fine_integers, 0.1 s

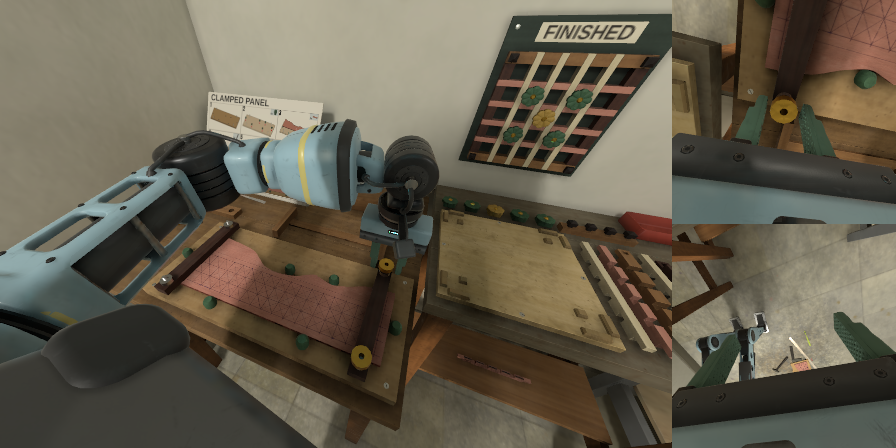R 379 -399 955, 0 1 -100, 1 -100 -1, 110. L 513 87 872, -1 0 -100, -14 99 0, 38. Base. Head 29 41. Camera 216 40 1227, 66 36 -66, 48 -88 0
37916,-39916,95492,-31363,-171,-31,11000,51298,8728,87246,2148,-31277,-21,3830,0,0,0,4982,7200

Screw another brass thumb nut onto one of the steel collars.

37891,-39910,95472,-31363,-173,-31,11000,51282,9174,89446,2144,-31282,-24,3830,-8,21,-2,4980,7200
